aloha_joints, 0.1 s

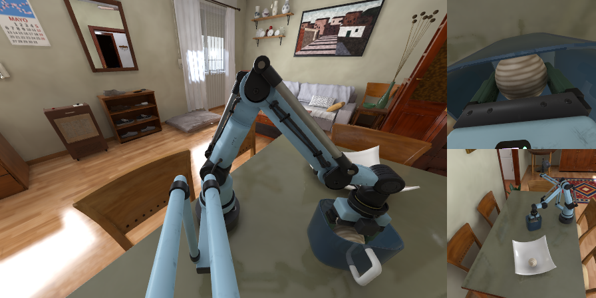R joints 20 22 133 0 90 84, 357 -128 802, 0 -1 -100, 97 -24 0, 88. Camera 4 -350 1235, 4 86 -52, 100 -5 0
[0.341, 0.392, 2.319, -0.006, 1.569, 1.473, 0.94]

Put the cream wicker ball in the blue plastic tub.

[0.341, 0.415, 2.351, -0.006, 1.569, 1.474, 1.00]
